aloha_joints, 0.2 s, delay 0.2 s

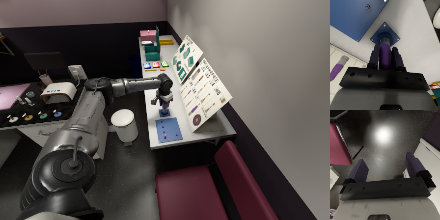R joints 23 62 -32 103 64 -90 26, 443 -438 21, 0 0 -100, 0 -100 0, 94. L joints 48 77 -57 79 83 -80 -163, 451 628 77, -1 0 -100, -31 95 0, 27. Torso joints 312. Base. Head 65 46. Camera 194 73 663, 30 63 -72, 91 -43 0
[0.838, 1.348, -1.000, 1.375, 1.453, -1.402, -2.838, 0.29, 0.404, 1.083, -0.556, 1.802, 1.113, -1.577, 0.459, 1.00, 0.312, 0.000, 0.000, 0.000, 1.132, 0.803]

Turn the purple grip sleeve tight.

[0.839, 1.348, -1.000, 1.374, 1.454, -1.402, -2.849, 0.44, 0.404, 1.083, -0.556, 1.802, 1.113, -1.577, 0.459, 1.00, 0.312, 0.000, 0.000, 0.000, 1.131, 0.803]
